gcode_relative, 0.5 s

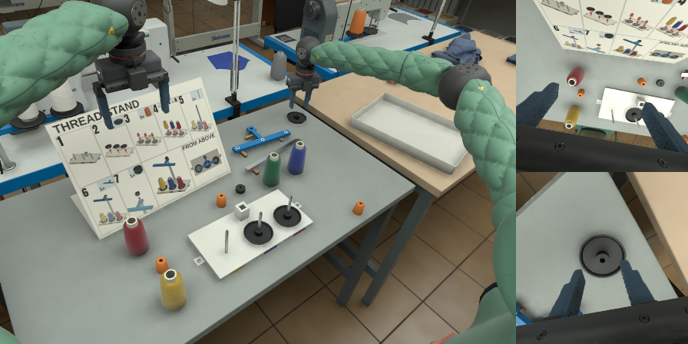R 970 -546 66, 0 0 -100, -34 -94 0, 48. L 795 111 329, 0 0 -100, 0 -100 0, 110. Base. Camera 164 304 745, 57 -48 -67, -59 -80 8

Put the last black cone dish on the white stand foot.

T1 G91 G1 X-0.3 Y-0.3 Z-33.6
